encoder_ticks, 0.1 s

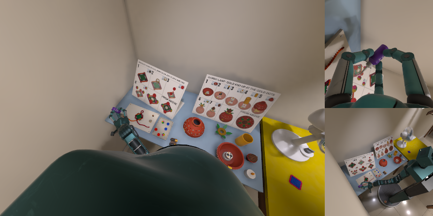R joints -72 2 104 -4 -62 13, 276 494 849, 47 88 -10, 13 4 99, 28, tips 0 -23 152, 18 10 151, -21 12 152. Torso joints 605. Base. Camera 91 34 1487, 48 27 -84, 48 -87 0
1230,2076,3234,2000,1338,2201,28,0,-23,152,18,10,151,-21,12,152,605,0,0,2048

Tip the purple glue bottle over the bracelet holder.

1252,2051,3246,2084,1390,2294,14,0,-19,151,17,10,151,-15,9,150,605,0,0,2048
